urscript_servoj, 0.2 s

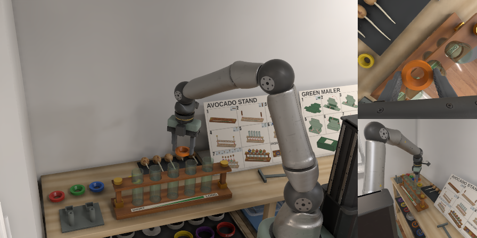R joints 33 15 -26 107 8 59 -113, 295 -376 194, 0 0 -100, -77 64 0, 54. Torso joints 459. Base. Camera 765 865 985, -30 -84 -45, -95 33 3
servoj([0.5810, 0.2591, -0.4603, 1.8737, 0.1316, 1.0364, -1.9703])
rq_move(129)
set_torso([0.459])
set_base([0.000, 0.000, 0.0000])

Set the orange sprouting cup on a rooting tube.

servoj([0.5899, 0.1417, -0.4854, 1.9854, 0.0722, 1.0356, -1.9834])
rq_move(147)
